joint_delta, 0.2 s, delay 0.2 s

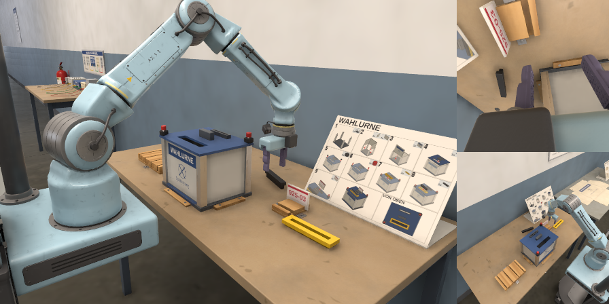R joints -11 46 -31 96 17 54 40, 597 -90 963, 0 0 -100, -100 -1 0, 57. Torso joints 588. Camera -97 -738 1297, 58 76 -31, 80 -60 1

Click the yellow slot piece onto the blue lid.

R611569539468535449421500
